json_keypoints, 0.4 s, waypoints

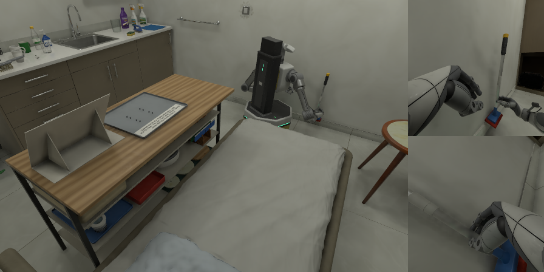R 530 -267 230, 58 81 2, 81 -58 1, 15, tips 16 34 134, 26 65 135, 8 65 135, -11 46 60. L 319 -4 386, 30 -75 -59, -89 1 -47, 12, tips 16 -37 134, 25 -65 135, 7 -65 135, -11 -43 71. Base. Camera -1852 -1838 1630, 39 72 -58, 88 -47 0
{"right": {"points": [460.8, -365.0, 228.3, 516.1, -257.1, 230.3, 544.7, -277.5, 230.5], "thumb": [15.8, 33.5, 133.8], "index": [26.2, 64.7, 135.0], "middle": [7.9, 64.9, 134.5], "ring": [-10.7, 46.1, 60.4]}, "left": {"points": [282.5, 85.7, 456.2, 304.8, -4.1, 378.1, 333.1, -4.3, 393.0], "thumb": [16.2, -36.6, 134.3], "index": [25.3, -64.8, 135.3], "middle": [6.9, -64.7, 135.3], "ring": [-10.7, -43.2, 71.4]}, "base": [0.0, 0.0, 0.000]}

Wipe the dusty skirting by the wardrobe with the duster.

{"right": {"points": [462.3, -364.7, 218.0, 523.8, -261.1, 220.2, 540.0, -272.7, 220.3], "thumb": [12.8, 60.5, 123.8], "index": [24.2, 54.0, 131.1], "middle": [6.3, 51.4, 128.0], "ring": [-10.7, 45.3, 60.9]}, "left": {"points": [282.4, 85.7, 456.2, 304.6, -4.2, 378.1, 333.1, -4.4, 393.1], "thumb": [16.0, -36.6, 134.1], "index": [25.3, -65.0, 135.4], "middle": [6.9, -64.9, 135.4], "ring": [-10.7, -43.1, 71.0]}, "base": [0.0, 0.1, 0.000]}
